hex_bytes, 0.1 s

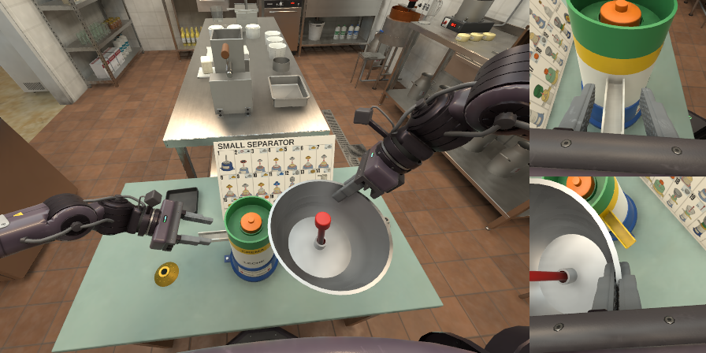R 160 360 266, -47 88 4, 48 22 85, 3. L -151 504 254, 86 50 8, 9 0 -100, 48. Base. Camera 718, 0 75 66, 100 0 0

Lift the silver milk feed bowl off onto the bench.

71E882834800800800FFF800800800800800800910800800800
